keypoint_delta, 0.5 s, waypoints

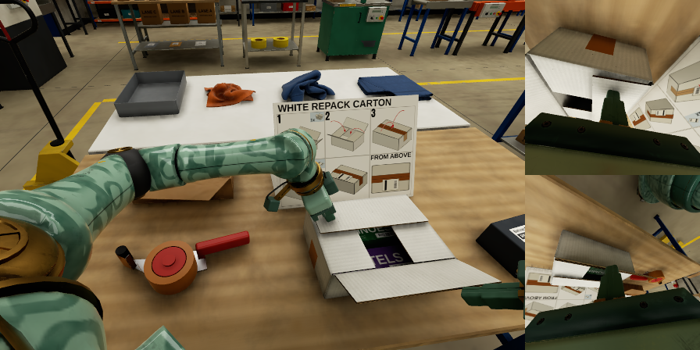R 322 396 174, -43 83 35, -63 0 -78, 0. L 149 449 378, 49 87 6, -12 0 99, 0. Base. Head 38 41. Camera 573, 0 66 75, 100 0 0

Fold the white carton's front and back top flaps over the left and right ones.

R500512535500501502495501494 L500502501498502499498502499 B500500500
